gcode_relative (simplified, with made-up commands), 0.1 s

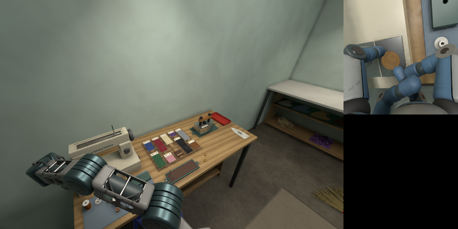R 631 356 74, 19 -21 -96, -62 73 -28, 29, tips 0 -55 157, 21 0 125, 0 -8 143, 23 0 98. Base. Camera 20 123 804, 75 -38 -54, -45 -89 0

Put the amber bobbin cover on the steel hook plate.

G91 G1 X0.0 Y0.0 Z0.0 A0.0 B0.0 C0.0 S13.7
